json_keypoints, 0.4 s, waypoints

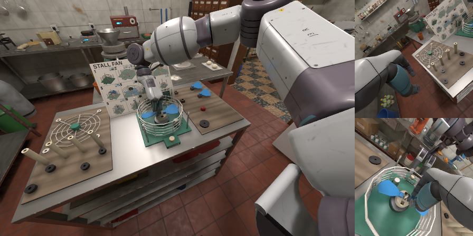R 662 -202 103, 1 6 -100, -99 13 0, 2, tips 23 43 153, 24 74 155, 9 56 78. L 620 439 284, 1 -1 -100, -93 38 -1, 18, tips 21 -31 153, 23 -84 155, 9 -54 93. Base. Head -33 45. Camera 226 -44 496, 60 -39 -70, -54 -84 0
{"right": {"points": [661.1, -209.1, 222.8, 673.2, -203.0, 103.1, 651.7, -200.2, 103.0], "thumb": [22.5, 42.8, 152.8], "index": [24.1, 73.8, 154.9], "middle": [8.6, 56.0, 78.2]}, "left": {"points": [618.7, 439.7, 403.6, 602.2, 445.7, 283.4, 637.1, 431.5, 283.8], "thumb": [21.5, -31.3, 153.0], "index": [23.1, -84.4, 155.1], "middle": [8.6, -54.2, 93.0]}, "base": [0.0, 0.0, 0.000], "head": [-0.576, 0.780]}

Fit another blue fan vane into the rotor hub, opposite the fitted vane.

{"right": {"points": [661.0, -209.4, 217.5, 672.2, -203.3, 97.8, 652.4, -200.8, 97.7], "thumb": [24.2, 54.9, 149.0], "index": [26.1, 61.6, 151.4], "middle": [8.6, 56.0, 78.1]}, "left": {"points": [618.5, 439.6, 403.1, 602.0, 446.0, 282.9, 637.2, 431.9, 283.3], "thumb": [21.6, -30.9, 153.1], "index": [23.0, -84.7, 155.2], "middle": [8.6, -54.2, 93.1]}, "base": [0.0, -0.1, 0.000]}
